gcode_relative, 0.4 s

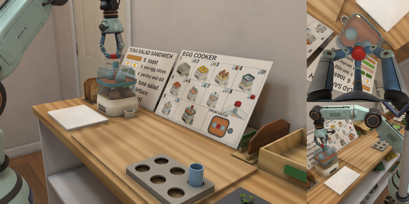R 524 300 247, 4 -5 -100, -11 99 -6, 30, tips 0 -22 146, 21 13 146, -19 11 146. Base. Camera -43 -716 395, 58 76 -30, 80 -60 0

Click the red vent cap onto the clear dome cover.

G91 G1 X1.5 Y-2.4 Z-9.1 A0.6 B0.8 C0.0 S14.6
